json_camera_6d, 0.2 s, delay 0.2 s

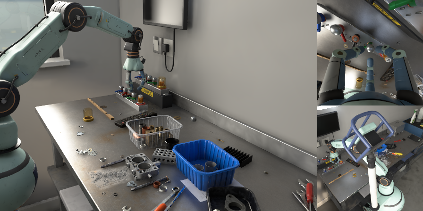R -120 -87 1432, 0 94 35, 54 29 -79, 31, tips 0 -24 146, 20 12 147, -20 12 147. Base. Camera 488, 1 -94 -34
{"arm": {"position": [-0.120, -0.087, 1.432], "rotation": [0.843, -0.185, 0.505, 0.538, 0.295, -0.790], "gripper": 0.031, "thumb": [0.000, -0.024, 0.146], "index": [0.020, 0.012, 0.147], "middle": [-0.020, 0.012, 0.147]}, "base": [0.000, 0.000, 0.000]}

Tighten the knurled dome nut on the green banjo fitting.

{"arm": {"position": [-0.120, -0.077, 1.434], "rotation": [0.637, -0.261, 0.725, 0.770, 0.222, -0.598], "gripper": 0.031, "thumb": [0.000, -0.024, 0.146], "index": [0.020, 0.012, 0.147], "middle": [-0.020, 0.012, 0.147]}, "base": [0.000, 0.000, 0.000]}
